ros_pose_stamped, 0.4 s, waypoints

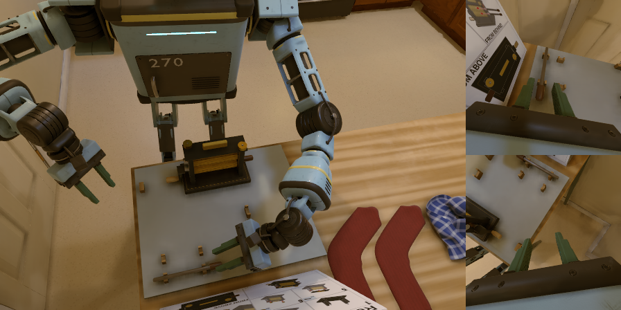R 436 -225 179, 26 33 -91, 78 -63 0, 44. L 604 49 72, 9 -84 -53, -99 -11 0, 34. Base. Camera 867 11 872, -59 11 -80, 13 99 4
right_pose: {position: {x: 0.4365, y: -0.2251, z: 0.1787}, orientation: {x: -0.881, y: -0.422, z: -0.195, w: 0.096}}
right_gripper: {position: 0.0442}
left_pose: {position: {x: 0.6036, y: 0.0485, z: 0.0716}, orientation: {x: 0.651, y: -0.585, z: 0.359, w: 0.324}}
left_gripper: {position: 0.0337}
base: {forward: 0.0000, left: 0.0000, turn_left: 0.000}

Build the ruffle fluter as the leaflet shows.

right_pose: {position: {x: 0.4365, y: -0.2253, z: 0.1785}, orientation: {x: -0.881, y: -0.421, z: -0.195, w: 0.096}}
left_pose: {position: {x: 0.6044, y: 0.0414, z: 0.0275}, orientation: {x: 0.651, y: -0.585, z: 0.359, w: 0.323}}
base: {forward: 0.0000, left: -0.0001, turn_left: 0.000}
